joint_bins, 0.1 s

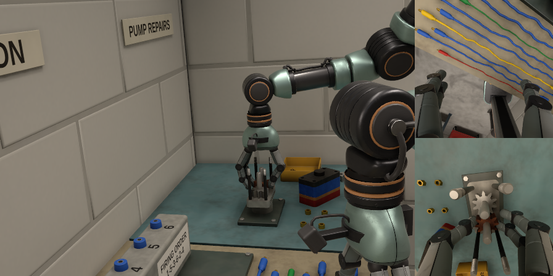R joints 14 26 68 25 -85 19, 475 -446 81, -1 0 -100, 87 -48 -1, 34, tips 0 -19 146, 12 36 146, -12 28 148. L joints 24 0 77 0 -101 90, 546 237 162, 0 0 -100, 0 -100 0, 126, tips 0 75 145, 12 -74 147, -12 -74 147. Torso joints 897. Base. Camera 789 687 521, -15 -95 -26, -98 18 -8

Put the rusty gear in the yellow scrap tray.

127 131 136 131 121 131 38 128 128 128 128 128 128 128 128 128 128 128 128 128 128 128 255 128 128 128 128 128 128 128 128 128 128 128 128 128
